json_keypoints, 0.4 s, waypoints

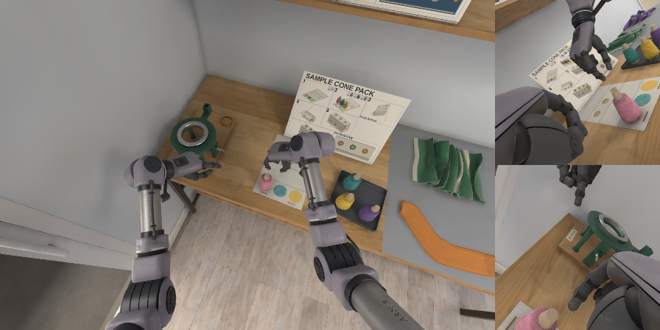R 586 -182 156, 1 0 -100, 53 85 1, 20, tips 15 22 124, 22 69 125, 5 44 68, -11 41 60, -27 38 54. L 593 82 179, 12 -28 -95, -35 88 -31, 0, tips 33 -78 95, 26 -110 121, 5 -40 64, -11 -38 59, -27 -36 55. Base. Camera 224 -11 893, 47 -8 -88, -18 -98 0
{"right": {"points": [585.0, -181.9, 275.6, 575.6, -198.5, 155.5, 596.5, -164.9, 155.7], "thumb": [15.0, 22.0, 124.2], "index": [22.5, 69.2, 125.3], "middle": [5.0, 43.8, 67.8], "ring": [-11.5, 40.6, 59.9], "little": [-27.3, 38.4, 53.8]}, "left": {"points": [578.9, 116.3, 292.8, 589.3, 91.0, 175.6, 596.4, 73.3, 181.7], "thumb": [33.0, -78.5, 94.7], "index": [26.5, -110.4, 121.1], "middle": [5.0, -40.3, 63.5], "ring": [-11.2, -37.7, 59.0], "little": [-26.9, -36.4, 54.8]}, "base": [0.0, 0.0, 0.000]}

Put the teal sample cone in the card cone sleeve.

{"right": {"points": [555.5, -345.6, 278.0, 541.6, -362.9, 158.1, 569.3, -328.3, 158.0], "thumb": [15.3, 18.6, 124.1], "index": [22.9, 73.1, 125.3], "middle": [5.0, 43.6, 74.5], "ring": [-11.3, 39.8, 66.2], "little": [-27.3, 37.4, 58.8]}, "left": {"points": [578.3, 115.7, 292.5, 588.8, 90.4, 175.2, 595.9, 72.7, 181.4], "thumb": [33.5, -78.1, 94.9], "ring": [-11.0, -37.8, 58.9], "little": [-26.7, -35.6, 55.1]}}
